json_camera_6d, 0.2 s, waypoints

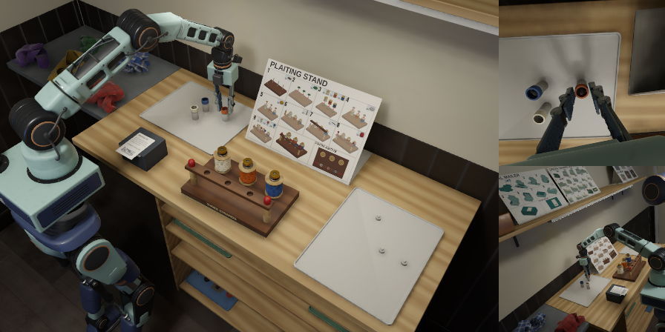R -92 -224 1693, 1 71 70, 91 29 -30, 33. Base. Camera 1103, -1 -71 -71
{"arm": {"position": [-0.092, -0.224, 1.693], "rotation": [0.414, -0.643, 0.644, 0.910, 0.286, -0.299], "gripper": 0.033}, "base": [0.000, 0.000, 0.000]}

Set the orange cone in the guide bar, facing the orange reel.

{"arm": {"position": [-0.092, -0.225, 1.691], "rotation": [0.414, -0.646, 0.641, 0.910, 0.283, -0.301], "gripper": 0.023}, "base": [0.000, 0.000, 0.000]}
